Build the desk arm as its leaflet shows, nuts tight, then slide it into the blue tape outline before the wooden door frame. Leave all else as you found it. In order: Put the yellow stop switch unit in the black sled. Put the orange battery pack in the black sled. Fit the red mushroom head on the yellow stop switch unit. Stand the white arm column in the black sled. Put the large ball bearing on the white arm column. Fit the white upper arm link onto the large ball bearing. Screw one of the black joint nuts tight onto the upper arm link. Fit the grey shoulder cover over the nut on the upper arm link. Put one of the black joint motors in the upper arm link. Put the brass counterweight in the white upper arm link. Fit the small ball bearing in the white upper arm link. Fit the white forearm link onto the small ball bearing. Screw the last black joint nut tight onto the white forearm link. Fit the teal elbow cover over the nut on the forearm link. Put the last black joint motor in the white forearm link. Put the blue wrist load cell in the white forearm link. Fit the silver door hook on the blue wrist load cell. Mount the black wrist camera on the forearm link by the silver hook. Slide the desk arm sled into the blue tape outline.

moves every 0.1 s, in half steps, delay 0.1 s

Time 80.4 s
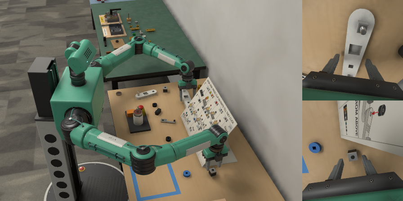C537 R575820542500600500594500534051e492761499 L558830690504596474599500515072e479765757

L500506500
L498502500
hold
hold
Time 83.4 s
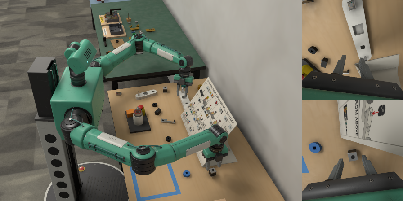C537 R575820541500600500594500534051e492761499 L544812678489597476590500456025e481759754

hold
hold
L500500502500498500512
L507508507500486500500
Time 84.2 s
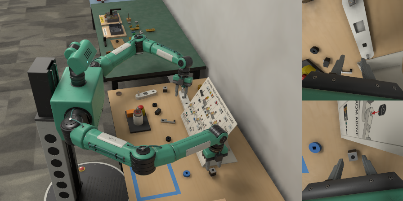C537 R575820541500600500594500534051e492760499 L546815680492596475595500469063e480761756

L522522520500464500500
L520522520502464500500
L518522520502464500500e494502505
L518518518500468498500e500500500
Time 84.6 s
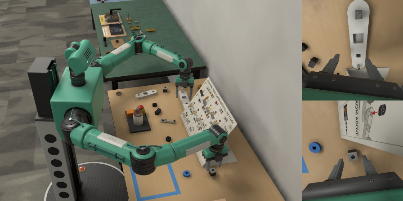C537 R575820541500600500594500534051e492760499 L552821685499597474600501497072e478762757

L516514516500474498500
L507508509500484500500
hold
L498498498
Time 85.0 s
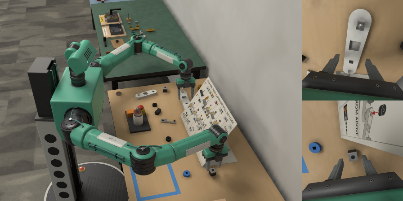C537 R575820541500600500594500534051e492761499 L555824688503597474599500514072e477763758

hold
L498500498
L498512498
L496526498500502498500
L498526500
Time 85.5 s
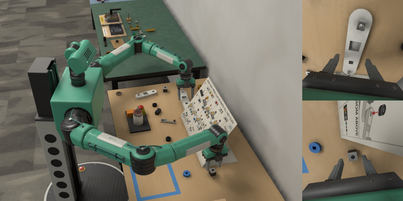C537 R575820541500600500594500534051e492761499 L555825687503597474599500514072e478763758

L498520500
L498512498
L498508498
hold
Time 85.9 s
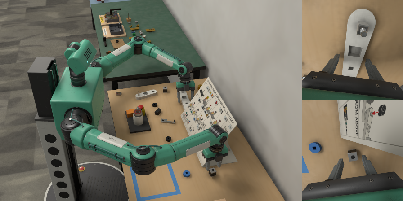C537 R575820541500600500594500534051e492761499 L554830687504597474599500513072e478766758

L498500500
L498498500500500500460
L498498500500500500460
L498498500500500500460
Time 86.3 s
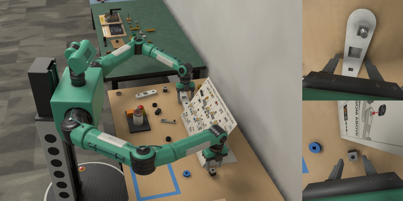C537 R575820541500600500594500534051e492761499 L554831687504597474599500513053e478766758

L498498498500500500460
L498498498500500500490
L498498498500500500490
L498498500500500500490
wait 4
L490480499500504500500
L476462501500514500500
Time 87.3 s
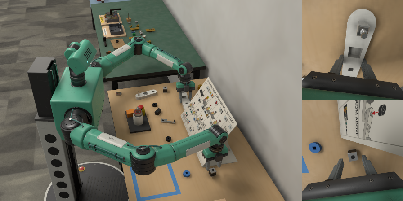C537 R575820541500600500594500534051e492761499 L554829687503597474599500512048e477765758

L452454503500530500500
L428454504500546500500e472484519
L414456504500556500500
L409462500500564500500
